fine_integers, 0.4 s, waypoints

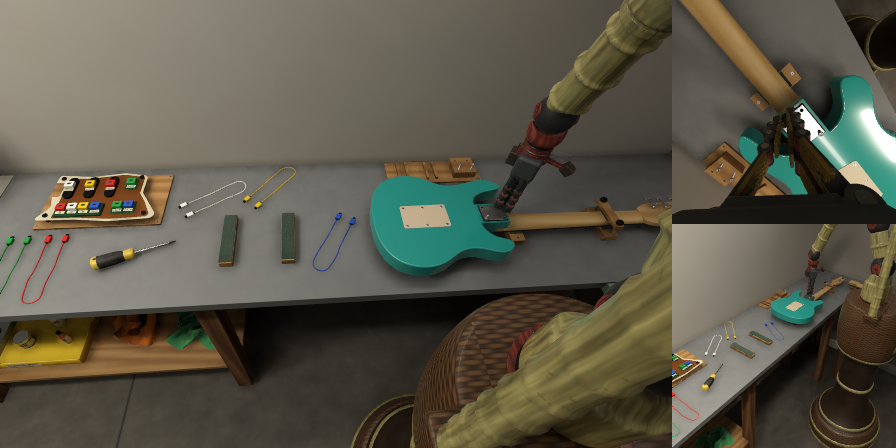R 537 -157 103, 0 0 -100, -80 60 0, 7. Base. Camera -89 362 832, 62 -7 -78, -7 -100 3
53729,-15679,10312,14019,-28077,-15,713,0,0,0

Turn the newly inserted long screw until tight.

53660,-15039,10340,-1009,-31321,-21,42,24,-19,-1
